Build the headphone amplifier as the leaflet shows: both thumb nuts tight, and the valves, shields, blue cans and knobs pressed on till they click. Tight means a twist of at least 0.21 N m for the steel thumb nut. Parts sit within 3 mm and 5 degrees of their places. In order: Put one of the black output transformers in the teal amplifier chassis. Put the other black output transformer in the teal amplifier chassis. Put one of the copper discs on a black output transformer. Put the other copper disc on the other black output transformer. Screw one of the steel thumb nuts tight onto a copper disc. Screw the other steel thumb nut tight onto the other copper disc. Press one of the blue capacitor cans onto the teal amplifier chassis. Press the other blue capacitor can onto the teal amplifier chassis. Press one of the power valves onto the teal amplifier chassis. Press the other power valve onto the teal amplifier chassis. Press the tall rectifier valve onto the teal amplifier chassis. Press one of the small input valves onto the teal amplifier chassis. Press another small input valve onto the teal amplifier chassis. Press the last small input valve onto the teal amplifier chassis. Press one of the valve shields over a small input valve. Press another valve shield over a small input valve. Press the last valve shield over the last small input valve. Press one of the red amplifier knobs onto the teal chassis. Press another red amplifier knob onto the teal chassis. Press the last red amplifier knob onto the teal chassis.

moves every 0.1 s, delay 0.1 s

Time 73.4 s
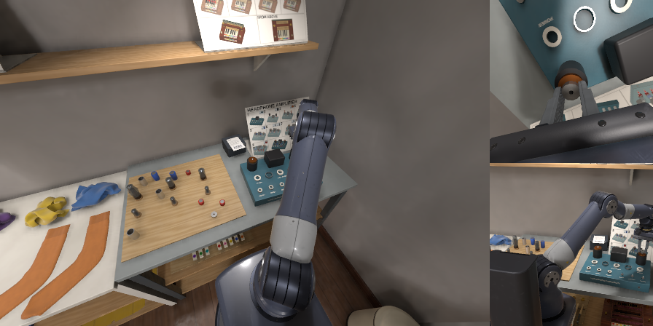C546 R570648419500600500400500493025e546565342

hold
hold
R499499498500500500510
hold
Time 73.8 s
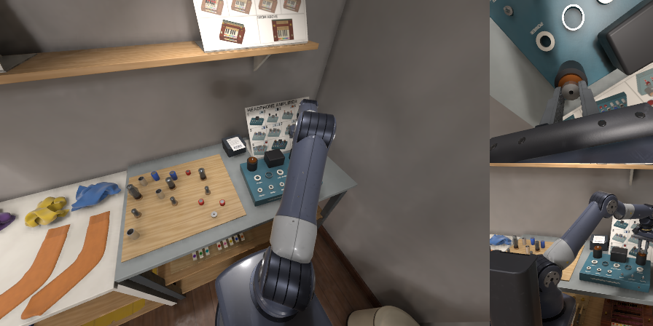C546 R570648419501600500400501503026e546565342

hold
hold
R500499499500496500500
R500499499500477500500
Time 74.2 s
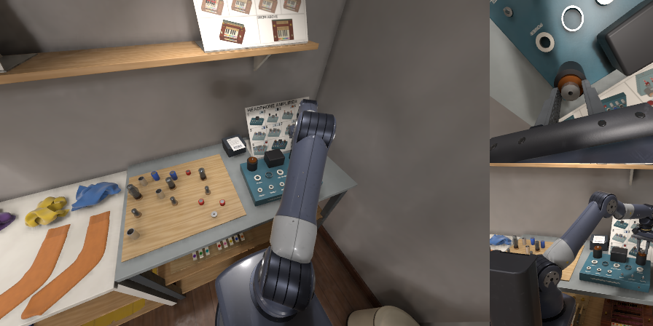C546 R570648419501600500400501502035e546565342

R500500499500457500500
R500500499500448500500
R500499499500446500500
R500499499500445500500
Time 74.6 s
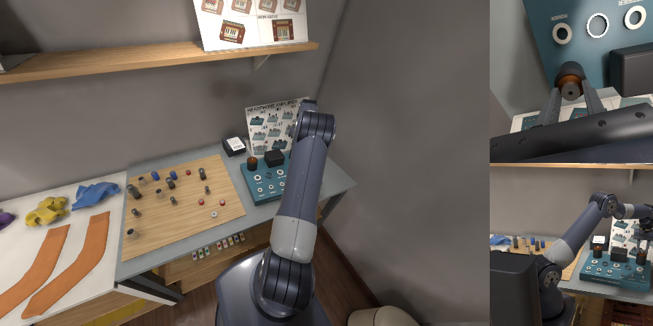C546 R570648419500600500418500442035e546565342

R500499499500446500500
R500499499500445500500
R500499499500446500500
R500499499500446500500
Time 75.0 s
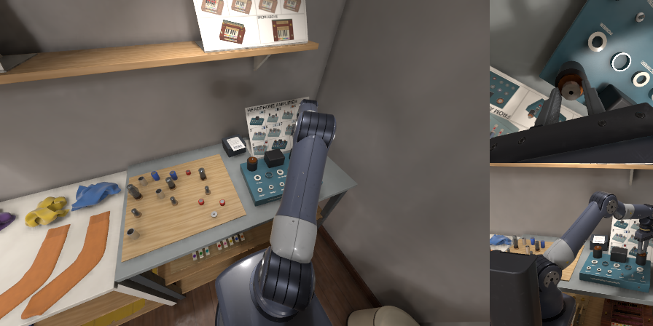C546 R570648419500600500487500401035e546565342

R500499499500446500500
R500499499500446500500
R500499499500446500500
R500499499500446500500
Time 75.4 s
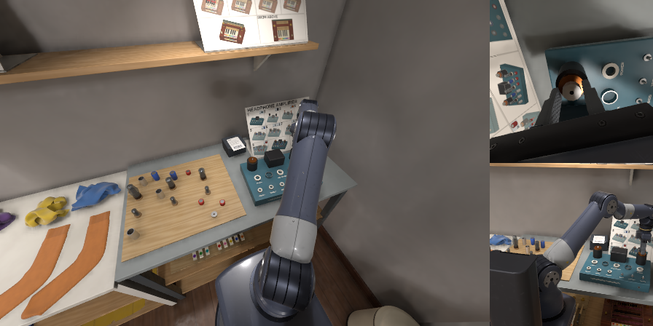C546 R570648419500600500563500423035e546565342

R500499499500445500500
R500499499500445499500
R500499499500446499500
R499499499500446500500
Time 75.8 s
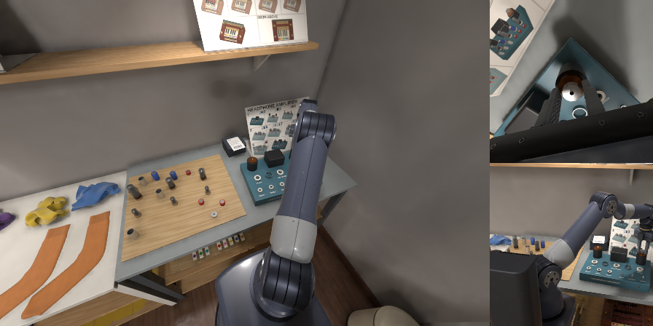C546 R570648419500600500599500484035e546565342

R500500499500446500500
R500500499500446500500
R500499499500446500500
R500499499500446500500
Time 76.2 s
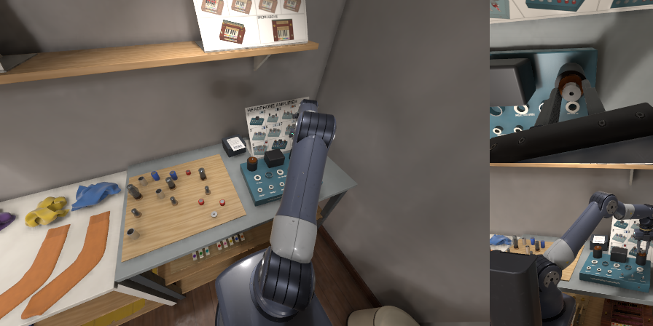C546 R570648419500600500572500570035e546565342

R500499499500447500500
R500499499500446500500
R500499499500446500500
R500499499500446499500
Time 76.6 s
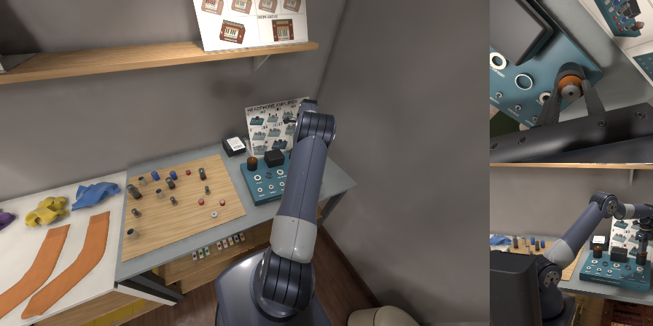C546 R570648419500600499498501600035e546566342

R500499499501446500500
R499499499501445500500
R500499499500449500500
R500499499500469500500
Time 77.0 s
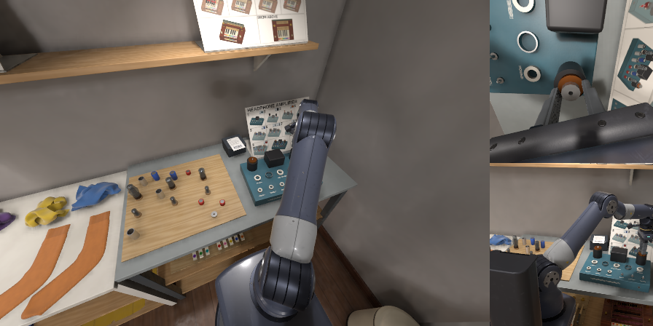C546 R570648419500600500432500574035e546565342

R500499499500490500500
hold
R500499499500500500482
hold
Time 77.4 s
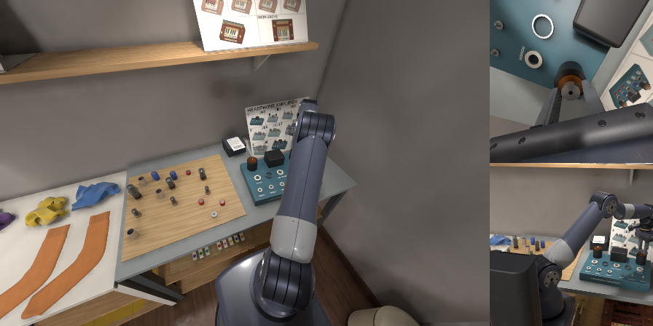C546 R570648419500600499415500552035e546565342

hold
hold
R499499499500504500500
R499499499500523500500
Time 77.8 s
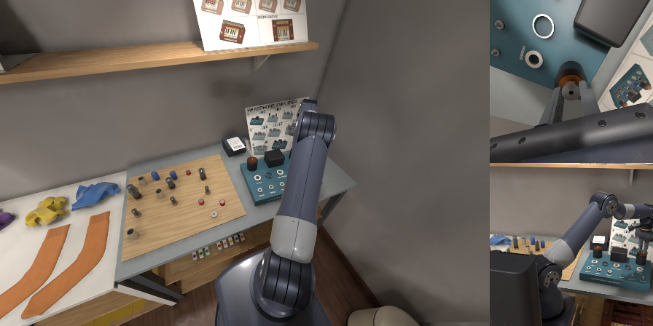C546 R571648419500600499415500552027e546566342

R499500499500543500500
R499500499500553500500
R499499499500554500500
R499500499500554500500
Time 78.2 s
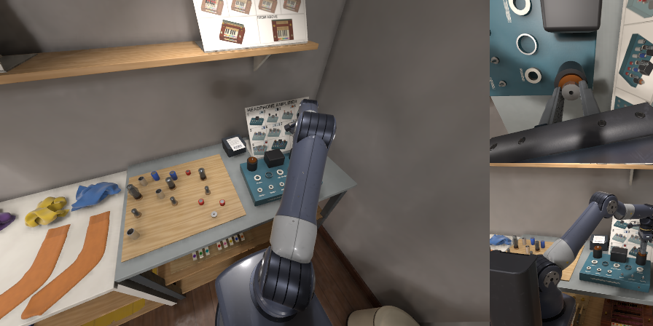C546 R570648419500600499463501593027e546565342

R499500500500555500500
R499500500500554500500
R499500500500554500500
R499500500500555500500
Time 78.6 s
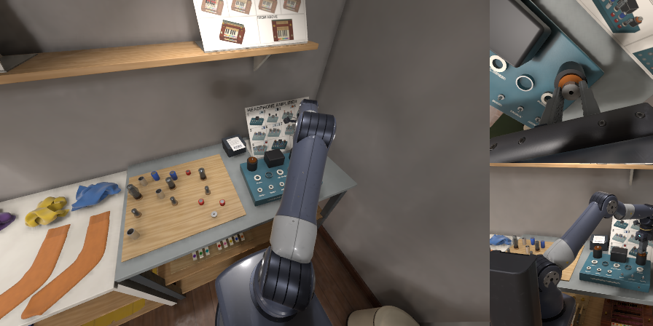C546 R571648419500600499543501590027e546566342

R499500500501554500500
R499500500501554500500
R499500500500554500500
R499500500500554500500
